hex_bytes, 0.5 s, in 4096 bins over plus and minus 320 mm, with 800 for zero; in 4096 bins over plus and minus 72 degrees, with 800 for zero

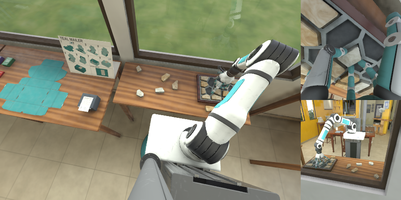R 579 854 503, 0 100 0, 90 0 -44, 41, tips 0 -29 146, 109 -35 132, 16 23 146, -16 23 146, -109 -35 132. Base. Camera 895, 0 92 39, 100 0 0

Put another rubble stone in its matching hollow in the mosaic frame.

800804803800800800BCD8007838378008007FC82285D8267DC85F82A8018017FD800800800
